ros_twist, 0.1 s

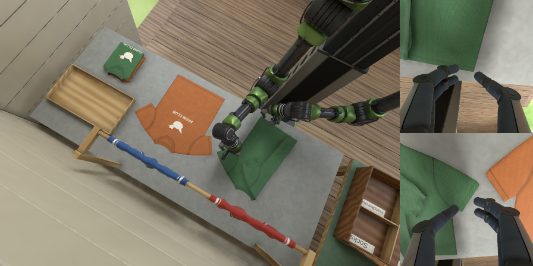R 527 -260 96, 0 0 -100, -5 -100 0, 28, tips 0 -23 145, 12 22 147, -12 22 147. L 261 -144 96, 0 1 -100, -1 -100 -1, 28, tips 0 23 145, 12 -22 147, -12 -22 146. Base. Camera 778 -353 1157, -23 -7 -97, -48 87 5

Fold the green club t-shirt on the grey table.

right_twist: {linear: {x: 0.010, y: 0.010, z: -0.024}, angular: {x: 0.00, y: 0.00, z: -0.60}}
right_gripper: {position: 0.028}
right_thumb: {thumb_x: 0.000, thumb_y: 0.000, thumb_z: 0.000}
right_index: {index_x: 0.000, index_y: 0.000, index_z: 0.000}
right_middle: {middle_x: 0.000, middle_y: 0.000, middle_z: 0.000}
left_twist: {linear: {x: -0.020, y: -0.002, z: -0.024}, angular: {x: 0.00, y: 0.00, z: -0.12}}
left_gripper: {position: 0.028}
left_thumb: {thumb_x: 0.000, thumb_y: 0.000, thumb_z: 0.000}
left_index: {index_x: 0.000, index_y: 0.000, index_z: 0.000}
left_middle: {middle_x: 0.000, middle_y: 0.000, middle_z: 0.000}
cmd_vel: {linear: {x: 0.000, y: 0.000}, angular: {z: 0.00}}
